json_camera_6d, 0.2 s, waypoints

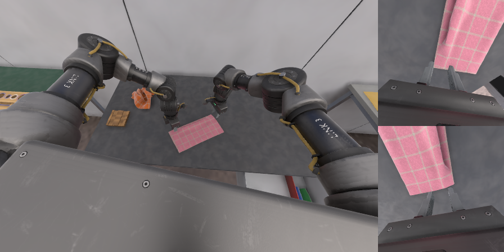R 164 -78 796, -1 49 87, -43 -79 44, 35. L -89 4 749, 0 50 87, 42 78 -45, 35. Base. Head 12 60. Camera 1523, 0 -50 -87
{"right": {"position": [0.164, -0.078, 0.796], "rotation": [-0.903, 0.370, -0.217, -0.429, -0.791, 0.436], "gripper": 0.035}, "left": {"position": [-0.089, 0.004, 0.749], "rotation": [0.905, -0.368, 0.211, 0.424, 0.784, -0.453], "gripper": 0.035}, "base": [0.000, 0.000, 0.000], "head": [0.210, 1.048]}

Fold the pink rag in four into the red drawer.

{"right": {"position": [0.163, -0.064, 0.788], "rotation": [-0.952, 0.265, -0.157, -0.307, -0.833, 0.460], "gripper": 0.041}, "left": {"position": [-0.081, 0.003, 0.750], "rotation": [0.950, -0.270, 0.154, 0.311, 0.823, -0.476], "gripper": 0.042}, "base": [0.000, 0.000, 0.001], "head": [0.210, 1.048]}
